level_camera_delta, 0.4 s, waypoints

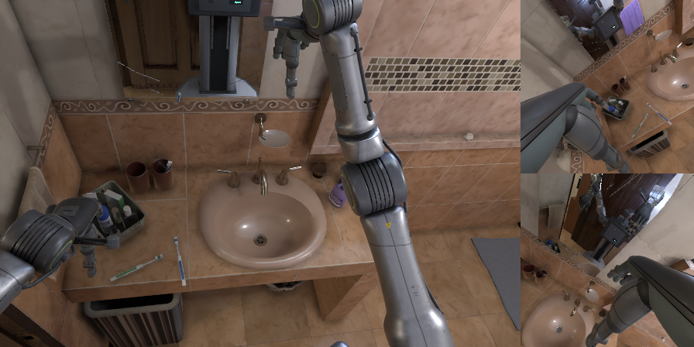R 117 510 686, 0 100 0, -14 0 99, 114, tips 18 -13 147, 25 124 148, 5 125 149, -15 125 145, -33 123 122. L -264 750 369, 0 100 0, 14 0 -99, 83, tips 18 13 147, 18 -124 147, 7 -52 89, -12 -48 79, -25 -47 71. Camera 1214, 9 79 61, 99 -12 0

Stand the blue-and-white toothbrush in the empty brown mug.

R500500500500500500500 L510516511497491482486t500491501i500515502m500500500r500500500l501500500
